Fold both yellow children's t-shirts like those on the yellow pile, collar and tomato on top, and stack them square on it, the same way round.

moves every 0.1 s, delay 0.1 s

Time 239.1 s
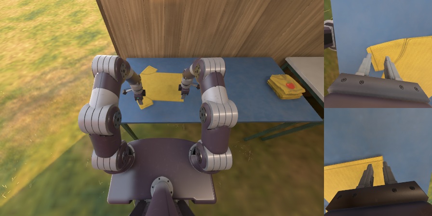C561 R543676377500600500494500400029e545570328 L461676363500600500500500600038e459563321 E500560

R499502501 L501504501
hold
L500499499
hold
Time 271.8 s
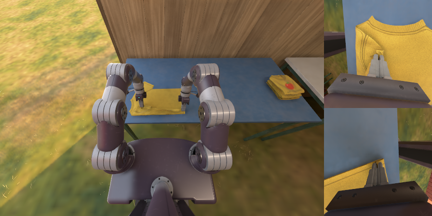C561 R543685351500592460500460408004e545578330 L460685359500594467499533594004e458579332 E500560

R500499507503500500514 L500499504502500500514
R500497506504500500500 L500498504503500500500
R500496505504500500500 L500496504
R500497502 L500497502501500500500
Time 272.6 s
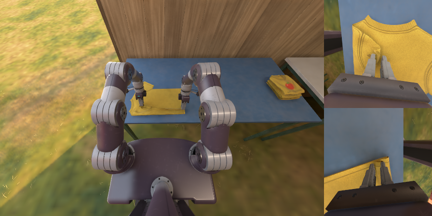C561 R543683354500595467500467405021e545575329 L460682361500596473499527596022e458575330 E500560

R500490501505500500500 L500482501506500500503
R500489503506500500500 L500483501506500500500
R500489503506500500504 L500485502506500500500
R500489503506500500500 L500487504505500500500
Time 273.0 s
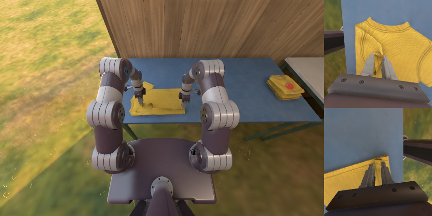C561 R543678356500597475500475403025e545569326 L460675363500598482499518598025e458568326 E500560

R500490504506500500500 L500489506504500500505
R499490507506500500500 L500490510505500500500
R499490510506500500503 L501492513505500500500
R499491513506500500500 L501492517504500500500
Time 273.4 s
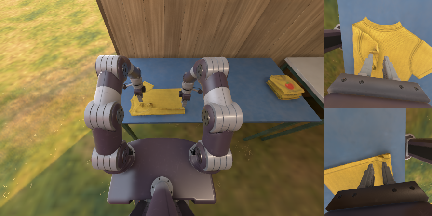C561 R542674359500599484500484401028e545565323 L460671367500599489499511599030e458565324 E500560

R499491516506500500500 L502493520504500500504
R499492518506500500500 L502495522504500500500
R498493519506500500500 L502495524505500500500
R498494518505500500500 L501496524504500500500
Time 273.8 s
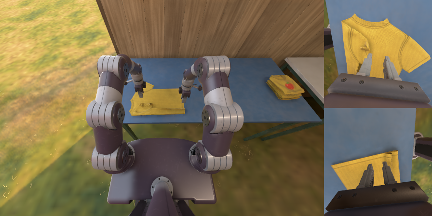C561 R542671367500600493500493400028e545564322 L461669377500600495499505600034e458567326 E500560

R499494518505500500503 L501497523504500500504
R499495516504500500500 L501499521504500500500
R499496514504500500500 L502498517503500500500
R499498507 L501499509
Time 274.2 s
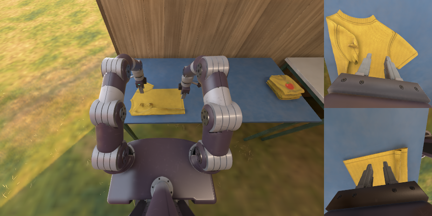C561 R541669374500600499500499400031e545565323 L461668386500600499499501600038e459572329 E500560

hold
hold
R500499499
B501500500
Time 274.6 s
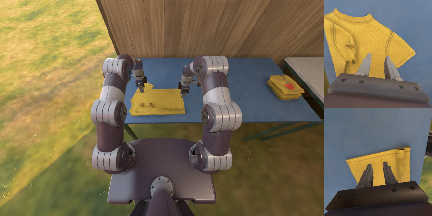C561 R541669375500600500500500400031e545565323 L461668387500600500499500600038e459572330 E500560

B508499500
L500499500 B522498500
B535497500
B543496500
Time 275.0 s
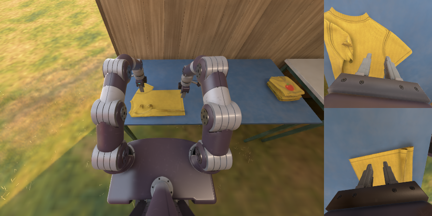C560 R541669376500600500500500400031e545565326 L461667389500600500499500600038e459573332 E500560

B545495500
B540496500
B529497500
B514499500
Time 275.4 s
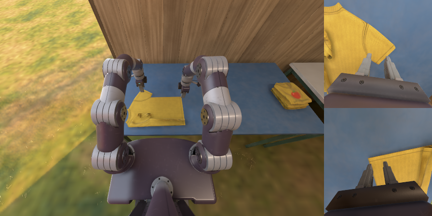C561 R541670374500600499500499400031e544565321 L461669386500600499499501600038e459572327 E500560

hold
hold
hold
hold
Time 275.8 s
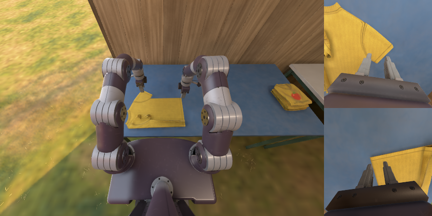C561 R541669375500600500500500400031e545565324 L461667388500600500499500600038e459572331 E500560

hold
hold
hold
hold
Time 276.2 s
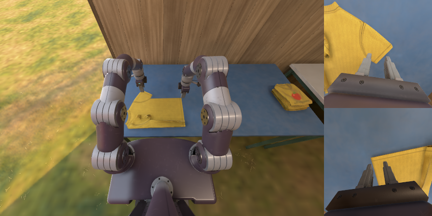C561 R541669375500600500500500400031e545565323 L461668387500600500499500600038e459572330 E500560

hold
R499503500e499507500 L498503501e499509501
R498507500 L497507503
R497509500 L496509504
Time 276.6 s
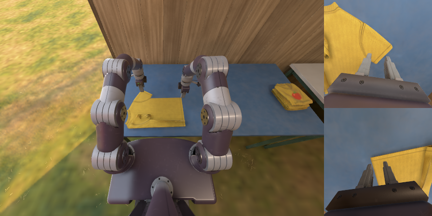C561 R541669375500600500500500400031e544565323 L461668388500600499499501600038e458573330 E500560

R497509501 L496509505
R497512500 L496513504
R497513500 L496514504
R497513500 L496514504
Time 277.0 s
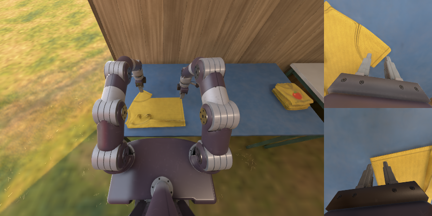C561 R539675376500600500500500400031e543569325 L459674391500600499499501600038e457578333 E500560

R498514499 L496514503
R499514499 L497515501
R500514499 L498515501
R500512499 L499514501
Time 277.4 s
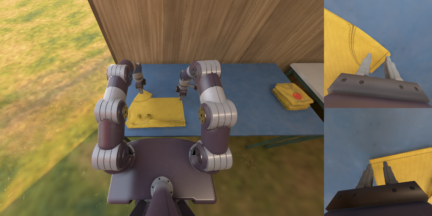C561 R539681376500600499500499400031e543573328 L458681392500600499499501600038e457583335 E500560

R500511499 L500513499
R500510499 L500511499
R500507499 L500508499
R500504499 L500504499
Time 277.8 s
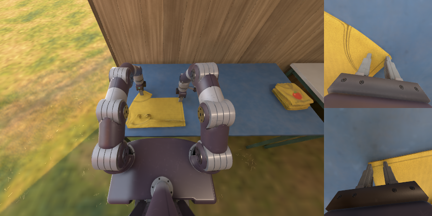C561 R539685376500600500500500400031e543576329 L457685392500600499499501600038e457587336 E500560

R500501499500500500497 L500501499
R500499499
hold
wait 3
R500500499501500500503 L500501499
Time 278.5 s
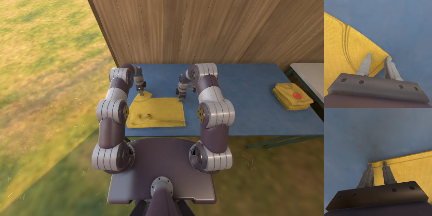C561 R539686376500600499500499400028e543577329 L457686392500600500499500600038e457588336 E500560

R500501499 L500502499
R500502499500500500497 L500503499
R500502499
hold
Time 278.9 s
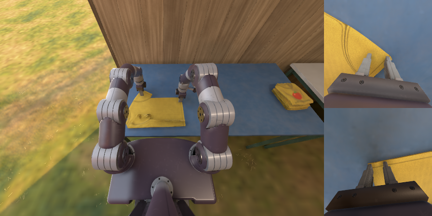C561 R539686376500600500500500400028e543577330 L457686392500600500499500600038e457588337 E500560

R500502500
hold
R500502499500500500497 L500502499500500500492
L500502498
R500502498500500500496 L500503498500500500493
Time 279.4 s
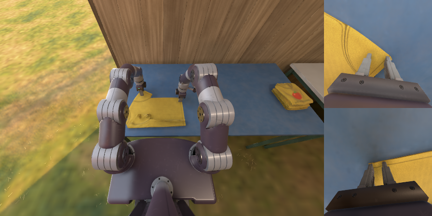C561 R539686376500600500500500400025e543577330 L458686392500600500499500600030e457588337 E500560

L500502497
R500501498500500500496 L500502497500500500496
R500501497
R500502497500500500496 L500502497500500500494
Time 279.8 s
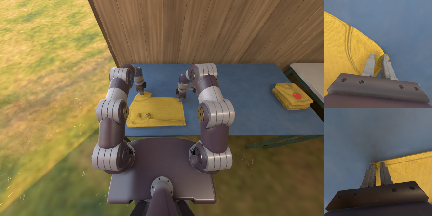C561 R539686376500600500500500400017e543577330 L457686392500600500499500600023e457588336 E500560

hold
R500502497500500500497 L500503497500500500496
hold
R500502497499500501497 L500502497499500500496
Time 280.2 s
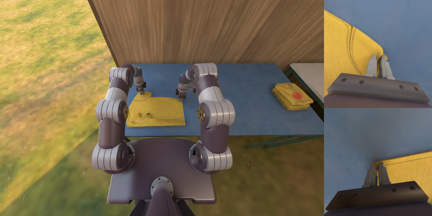C561 R539686375500600501500501400011e543576329 L458686392500600501499499600013e457587336 E500560

L500502496
R500502497500500500497 L500503497500500500497
hold
R500503497 L500502496
